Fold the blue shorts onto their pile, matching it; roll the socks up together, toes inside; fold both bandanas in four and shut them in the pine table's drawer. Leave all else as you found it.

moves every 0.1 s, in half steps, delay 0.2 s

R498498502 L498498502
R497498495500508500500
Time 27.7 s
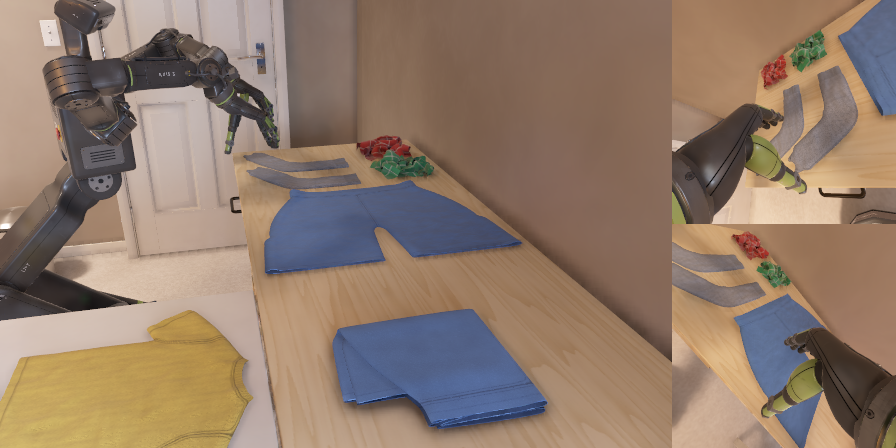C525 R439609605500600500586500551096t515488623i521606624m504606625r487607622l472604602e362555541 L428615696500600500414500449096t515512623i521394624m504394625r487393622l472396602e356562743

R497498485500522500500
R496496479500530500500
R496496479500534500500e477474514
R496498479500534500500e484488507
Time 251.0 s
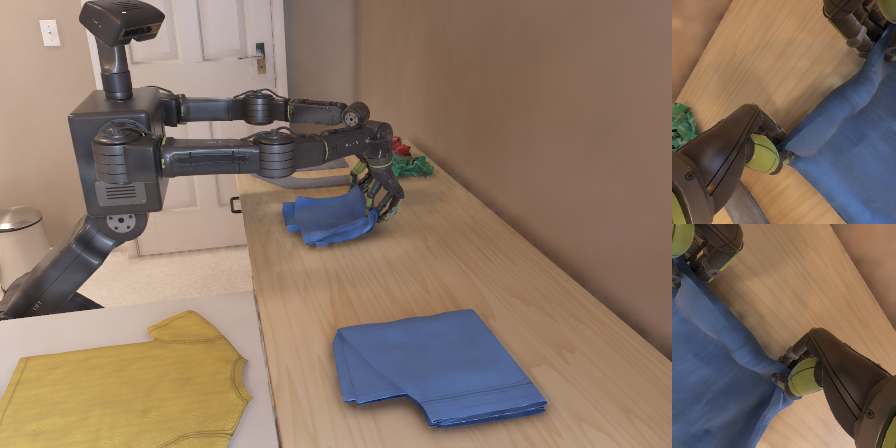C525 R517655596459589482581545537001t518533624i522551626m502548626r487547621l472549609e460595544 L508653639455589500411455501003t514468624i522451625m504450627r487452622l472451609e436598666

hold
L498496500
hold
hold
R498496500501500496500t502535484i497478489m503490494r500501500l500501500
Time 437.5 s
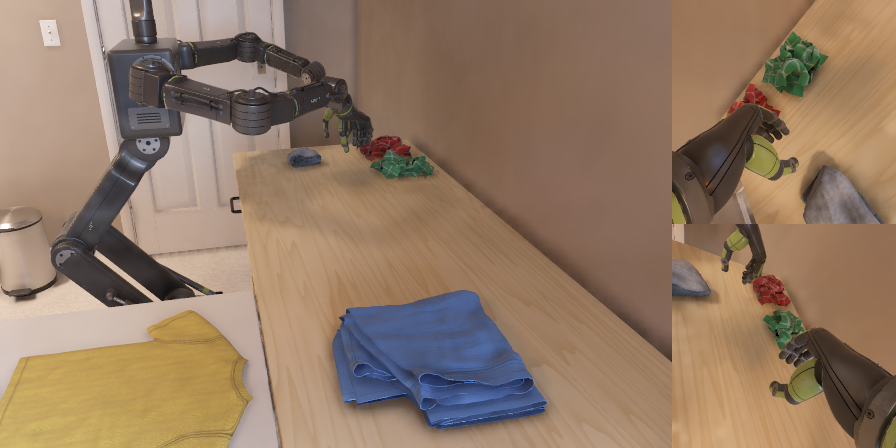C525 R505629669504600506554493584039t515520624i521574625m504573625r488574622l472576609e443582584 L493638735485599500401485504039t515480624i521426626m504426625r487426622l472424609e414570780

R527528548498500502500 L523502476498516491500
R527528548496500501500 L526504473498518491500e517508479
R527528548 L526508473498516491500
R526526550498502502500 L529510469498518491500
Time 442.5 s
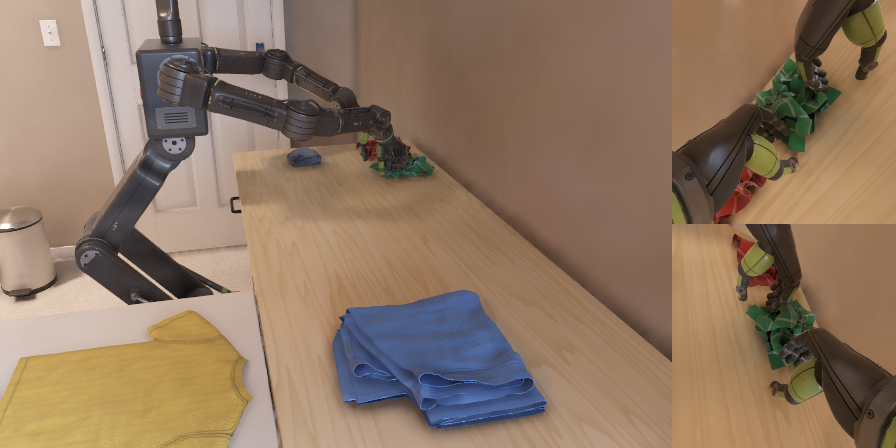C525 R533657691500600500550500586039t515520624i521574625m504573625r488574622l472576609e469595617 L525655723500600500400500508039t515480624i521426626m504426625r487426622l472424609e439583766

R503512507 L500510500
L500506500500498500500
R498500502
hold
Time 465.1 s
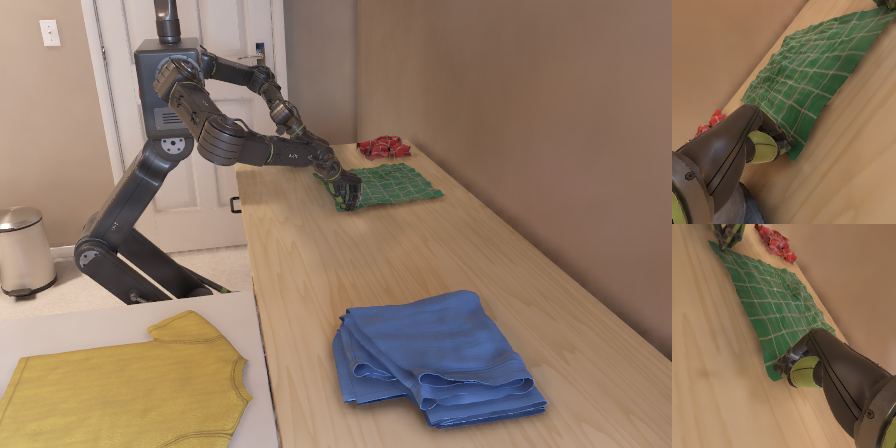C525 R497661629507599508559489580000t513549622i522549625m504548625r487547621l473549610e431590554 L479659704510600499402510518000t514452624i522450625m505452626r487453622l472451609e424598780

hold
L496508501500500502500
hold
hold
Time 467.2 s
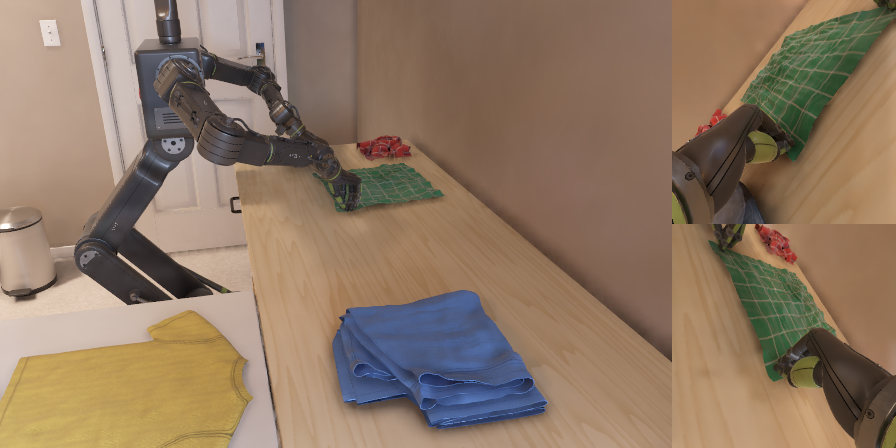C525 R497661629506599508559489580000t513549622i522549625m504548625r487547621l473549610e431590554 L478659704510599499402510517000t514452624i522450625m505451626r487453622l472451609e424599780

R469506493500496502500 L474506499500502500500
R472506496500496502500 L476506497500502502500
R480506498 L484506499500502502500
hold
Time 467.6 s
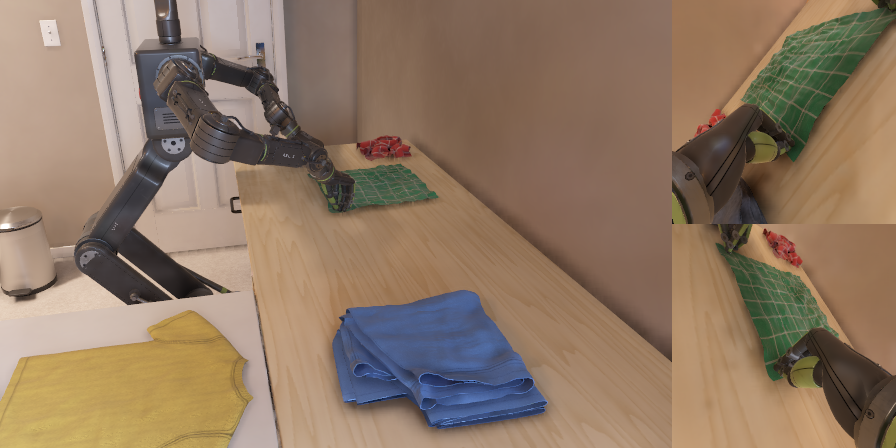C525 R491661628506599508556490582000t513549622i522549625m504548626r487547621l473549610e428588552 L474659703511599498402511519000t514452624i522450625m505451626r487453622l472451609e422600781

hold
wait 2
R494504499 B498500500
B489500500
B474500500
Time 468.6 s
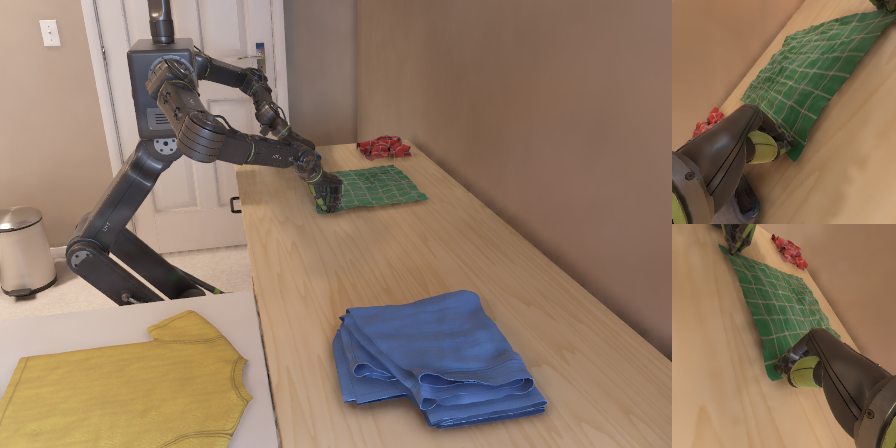C525 R481661625505600508555490583000t513549622i522549625m504548625r487547621l473549610e417587549 L464659701510599498403510520000t514452624i522450625m505451626r487453622l472451609e413600780

B445500500
B452500500
B464500500
B478500500
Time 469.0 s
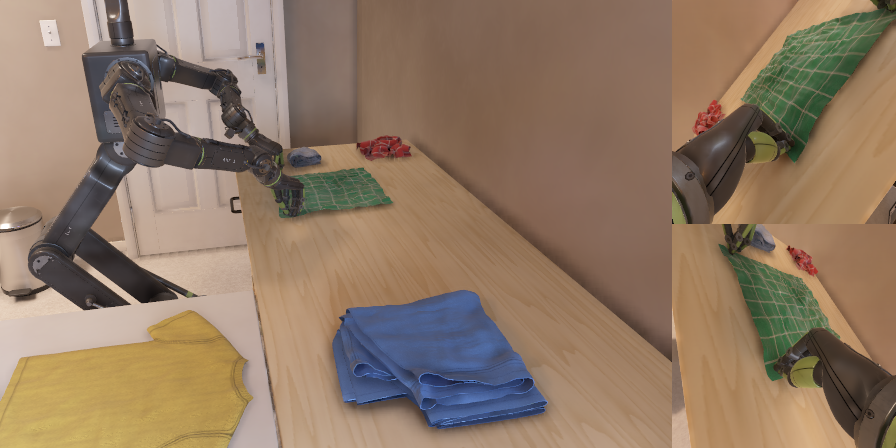C525 R455661620505599508556490583000t513549622i522549625m504548626r487547621l473549610e393587544 L438658695511599498403511520000t514452624i522450625m505451626r487453622l472451609e388600774

B492500500
hold
hold
hold
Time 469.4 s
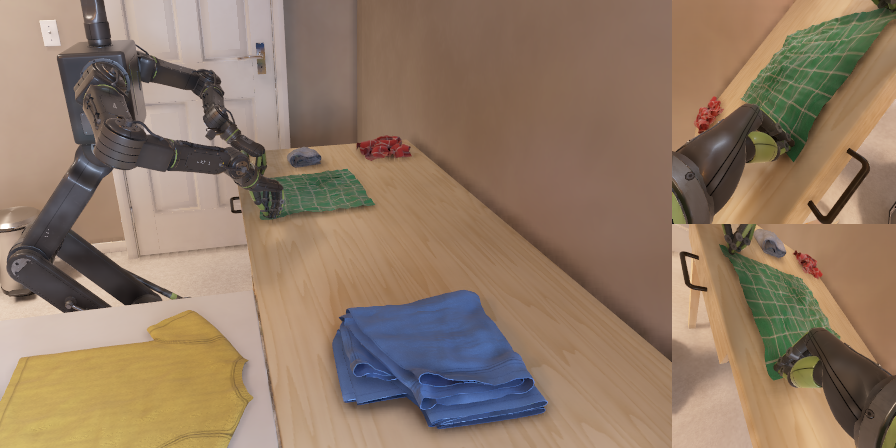C525 R444661617505599508556490583000t513549622i522549625m504548626r487547621l473549610e382587542 L427658693511599498403511520000t514452624i522450625m505451626r487453622l472451609e378600772

hold
R498498502500500500500 L498498502
L498498500500500500500
hold
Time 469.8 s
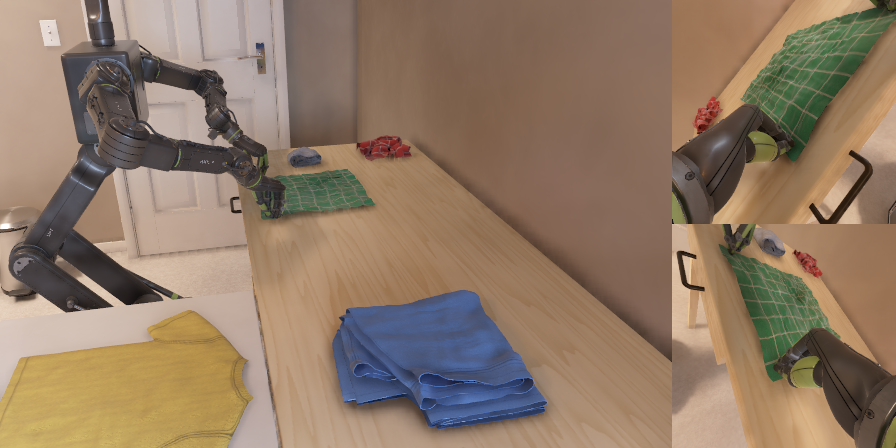C525 R445661618505600508556490582000t513549622i522549625m504548625r487547621l473549610e383587542 L428659693510599498403510520000t514452624i522450625m505452626r487453622l472451609e378600772

Lm500512493
hold
hold
hold
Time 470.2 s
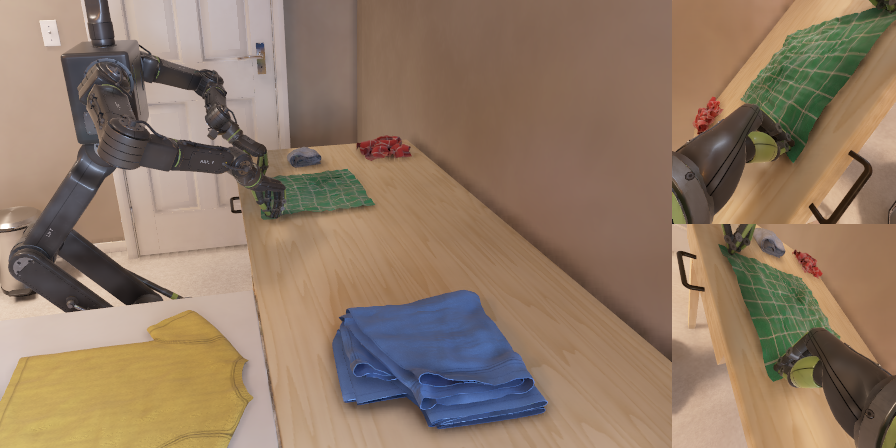C525 R445661618505600508556490582000t513549622i522549625m504548626r487547621l473549610e383587542 L428658693510599498403510520000t513451623i522451625m504452626r487453622l472451609e378600772

Lt507468482
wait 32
R498484502500502500500t506527485i497482492m501490495r500501501l499502500 L500484502500498500500t506471484i497519490m502509494r500498500l500499500
R500470502500504498500t504508495i499497498m500504500r499509501l497510501 L502470502500494500500t504490494i499504497m501498498r499489501l498490502
R506462501500508498500t502479502i500516501m500520500r498524501l498523501 L505464503500492500500t503516501i501483501m502480500r499480501l498478501
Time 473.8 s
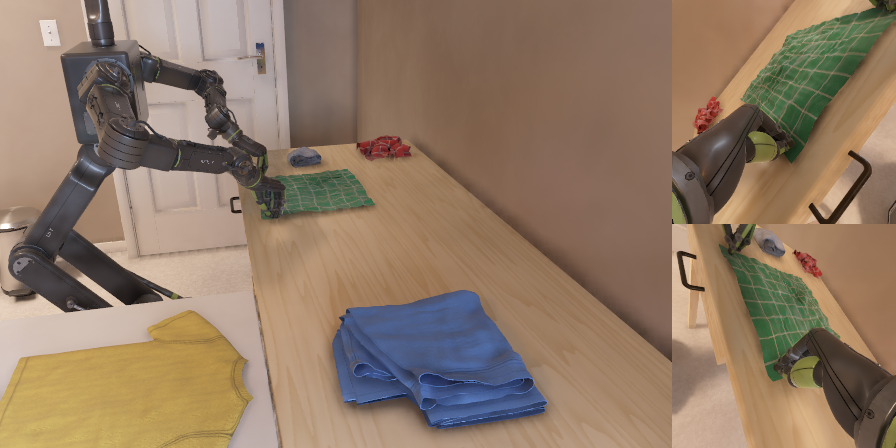C525 R445661618505600508556490582000t513549622i522549625m504548626r487547621l473549610e383587542 L428658693510599498403510520000t513451623i522451625m502452626r487453622l472451609e378600772

R511464504500514500500t502469503i499528501m500528501r500526500l500524500 L513466505500492500500t503531502i501473501m501476500r500472501l500476500
R532466513498522500500t502471503i501523500m500520500r501517500 L533466507500488500500t502529503i500480500m501477501r501484499l502481499
R555466522498526500500t500482500i499514499m501512499r502510499l501509499 L557466512500486502500t500521501i498486499m501487500r501492498l502490499e523476486
R568470526500526502500r501505499l501506499 L570472515500486502500r501495499l501494499e526474483
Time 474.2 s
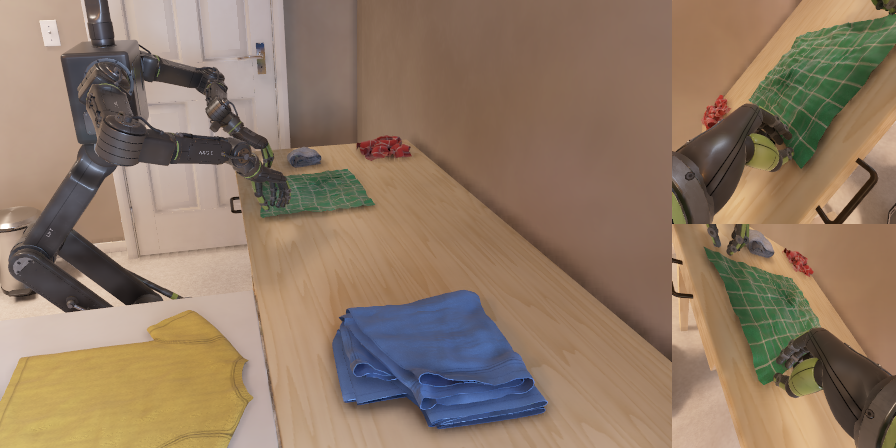C525 R447654618506600508562490578027t515528625i522569627m503570626r486571623l471572610e382585541 L431651694510600499402510514023t515470624i523431626m503432626r487429623l471428610e380598772

R570472527500522502500 L574474516500488502500e524478483
R570476527498520502500 L572478515500488502500r500497500e522482482
R572478527498520500500 L572478517500488500500e523484478
R572482527498522500500 L574484517500488500500e524488474
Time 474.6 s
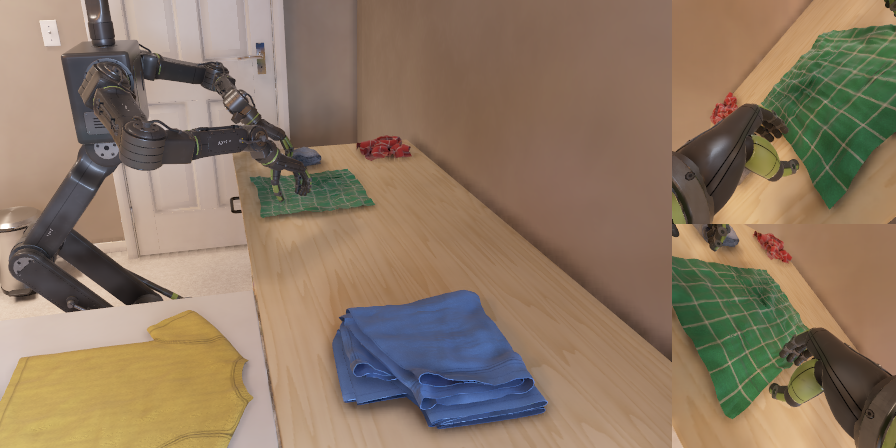C525 R462648623506600506575492565046t515517624i521577625m504577625r488578622l472579609e390590547 L446646696508600499400508504046t515483625i521423625m504423625r488422622l472420609e385593768

R572488527498524500500 L574490516500488500500e525492468
R572494527498524500500 L574496516500488500500e526494465
R574500528500524502500 L574500517500488502500
R574506528500522502500 L572506517500488502500
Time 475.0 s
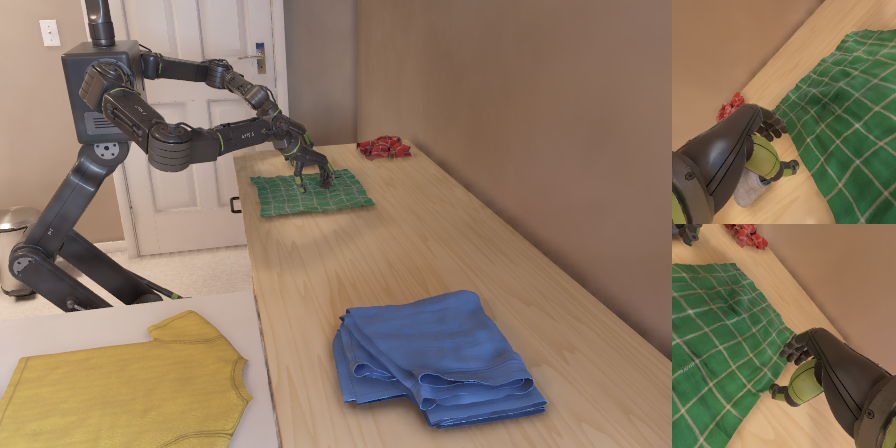C525 R478646629506600504585493552046t515516624i521577625m504577625r488578621l472580609e401594557 L463643700507600500400507495046t515484625i521422625m504423625r487422622l472420609e390590763

R574508528498522500500 L572508515500488500500
R572512527498524500500 L570514515500488500500
R570516527500524500500 L570518517500488500500
R570522525500522500500 L568522516500490500500
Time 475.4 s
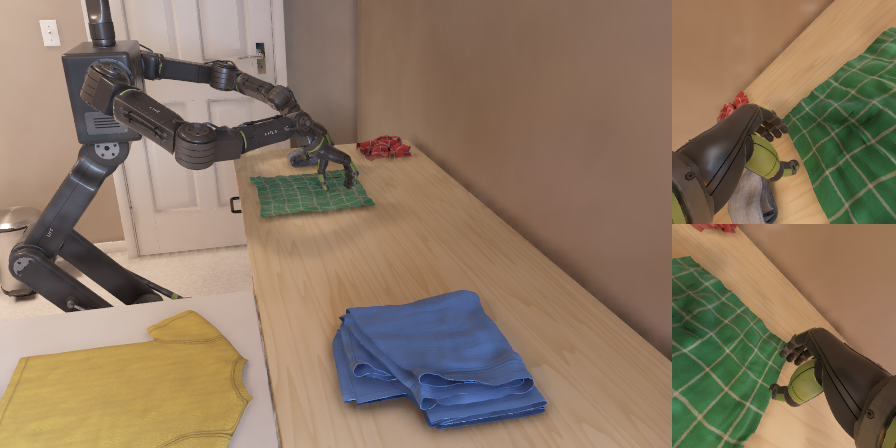C525 R495648635504600502593495537046t515516624i521577625m504577625r488578621l472580609e412597571 L479645703505600500401505487046t515484625i521422625m504423625r487422622l472420609e395590754

R565524524500520500500 L563524513500490500500
R540514514498512500500 L537516508
L509504504
hold
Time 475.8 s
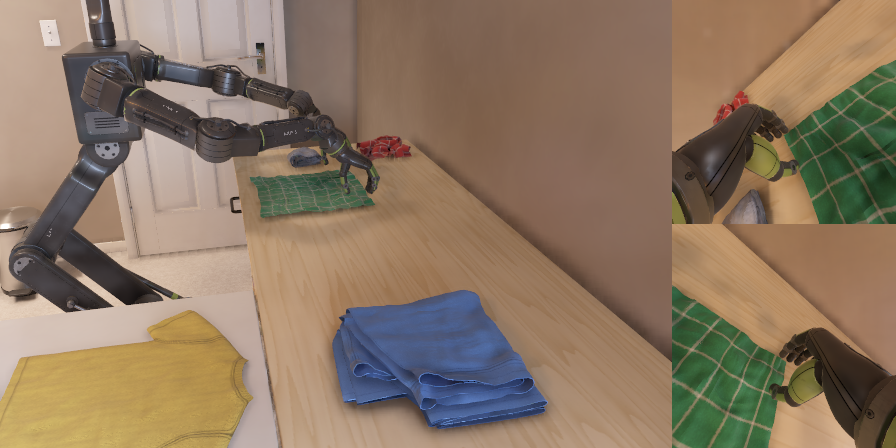C525 R509653640503600501598497522046t515516624i521577625m504577625r488578621l472580609e420599589 L494650705503600500402503479046t515484625i521422625m504423625r487422622l472420609e400592740

hold
R498498502
hold
L500500502
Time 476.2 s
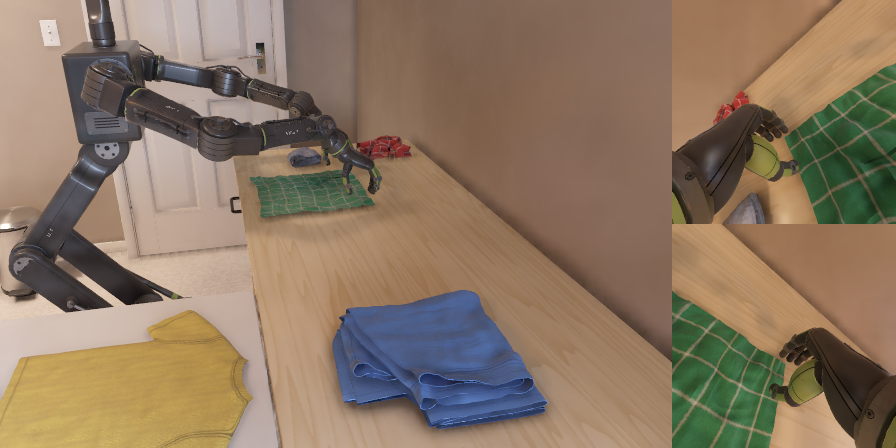C525 R510653640503600501598497521046t515516624i521577625m504577625r488578621l472580609e421599591 L494650706504600500402504479046t515484625i521422625m504423625r487422622l472420609e401592738

hold
hold
hold
R498504500 L498504502
R498512500e501498506 L500512500
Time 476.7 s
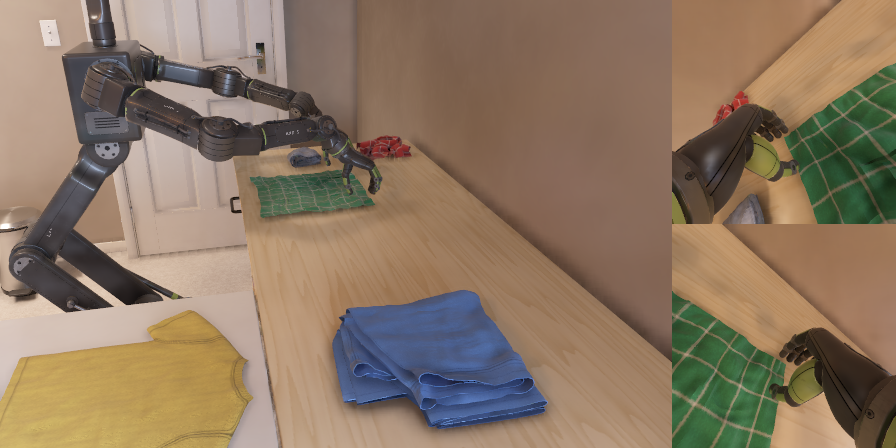C525 R510653640503600501598497522046t515516624i521577625m504577625r488578621l472580609e421599591 L494651706504600500402504479046t515484625i521422625m504423625r487422622l472420609e401592738

R498514502500498500500 L501516496
R498512502 L501514496
R496514501500498500500 L500514498
R496514499500498500500 L500512498502500500500
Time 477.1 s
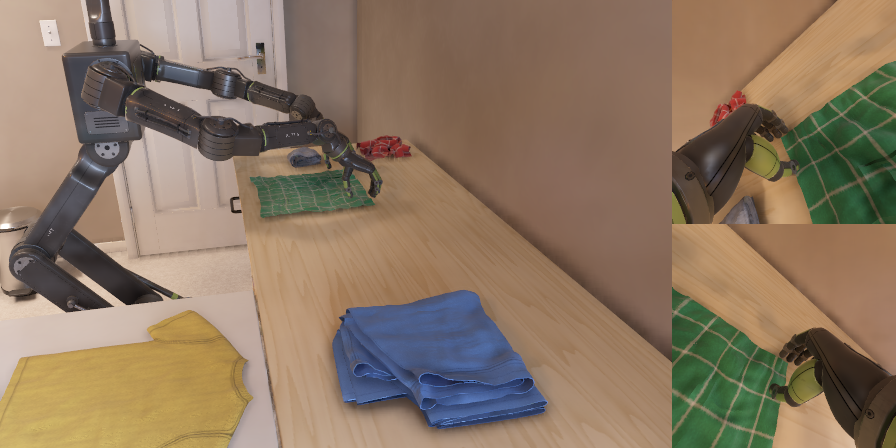C525 R510657640503600501597497522046t515516624i521577625m504577625r488578621l472580609e421599592 L495654705504600500402504479046t515484625i521422625m504423625r487422622l472420609e401593735

R498514500 L500512498
R498514502500498500500 L500512498
R498508502 L500508500
hold
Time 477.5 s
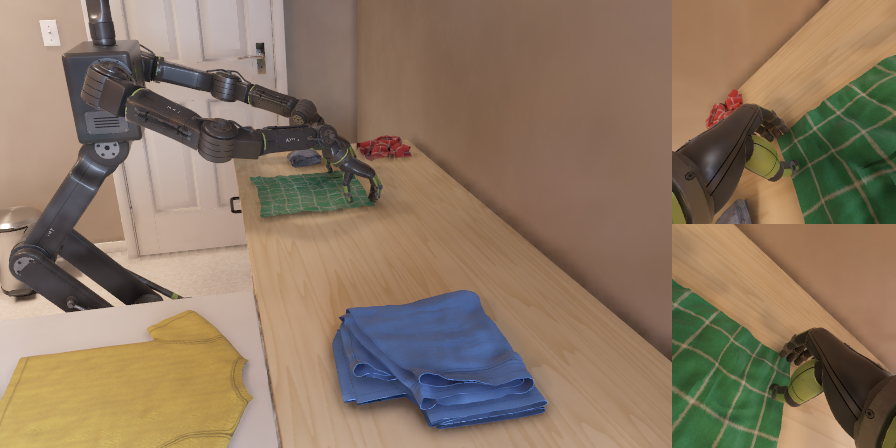C525 R510660639503600501597497523046t515516624i521577625m504577625r488578621l472580609e420600592 L496657705503600501402503479046t515484625i521422625m504423625r487422622l472420609e401594732

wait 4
R498496502 L496496501
R498494502
L496494501
L496496501
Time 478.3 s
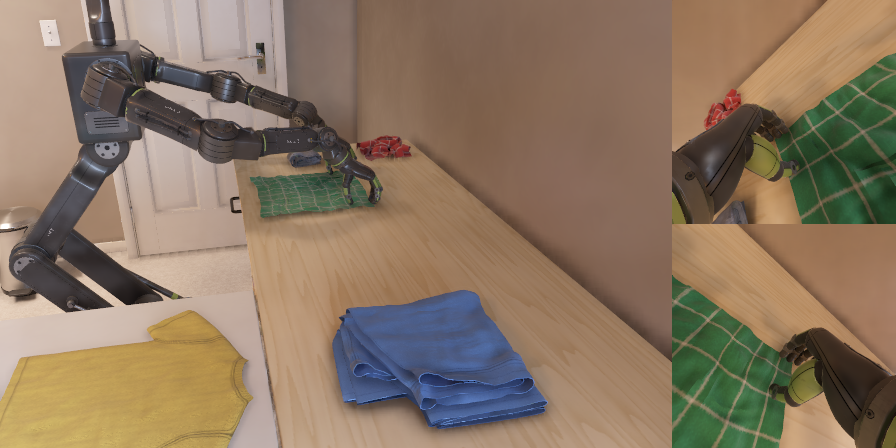C525 R510661639503600501597497524046t515516624i521577625m504577625r488578621l472580609e420601593 L496658704503600501402504479046t515484625i521422625m504423625r487422622l472420609e401595731

hold
hold
R496500501 L496500501
R498504502 L496502501
R498504502 L496504501
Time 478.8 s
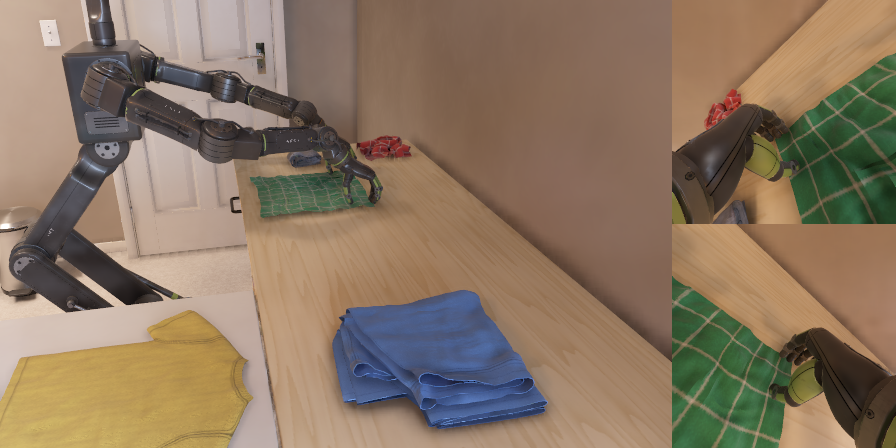C525 R510660640503600501597497524046t515516624i521577625m504577625r488578621l472580609e420601593 L496658704503600501402504479046t515484625i521422625m504423625r487422622l472420609e401595731

R498504502 L498504502
R498504502 L498506502
R498508502 L496506501
Rt501500501
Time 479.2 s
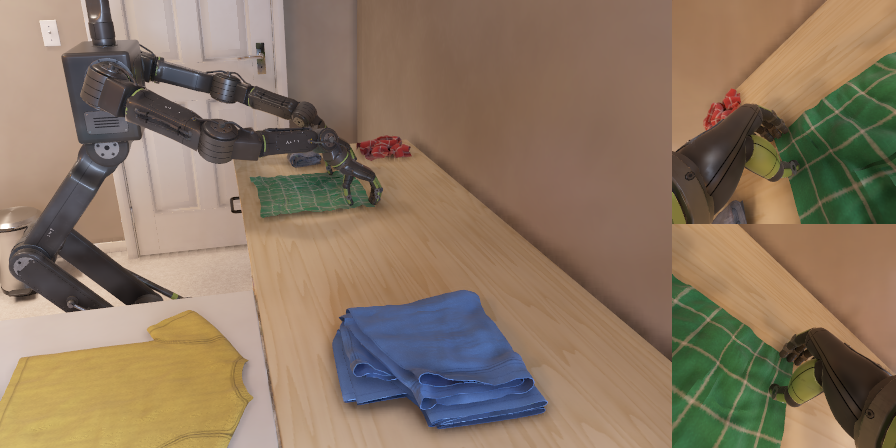C525 R510661640503600501597497524046t514516624i521577625m504577625r488578621l472580609e420601593 L496659704503600501402504479047t515484625i521422625m504423625r487422622l472420609e401595730

Lt501500500
L498508502
hold
R496508499
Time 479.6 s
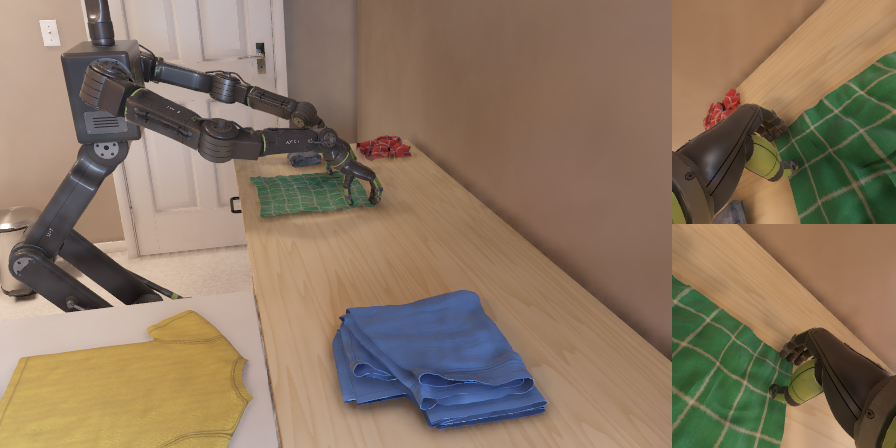C525 R510661640503600501597497524046t514516624i521577625m504577625r488578621l472580609e420601594 L496659704503600501402503479046t515483624i521422625m504423625r487422622l472420609e401595730

Rt502500500 Lt501500500
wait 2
R496508501500500500500t501505500i500495500m500495500r500495500l500495500 L496506501498498502500t501495500i500505500m500505500r500505500l500505500
R494508501499498504500t500505500 L494508501497498504500
R492508500i500495500m500495500r500495500l500495500 L492506500497500504500i500505500m500505500r500505500l500505500
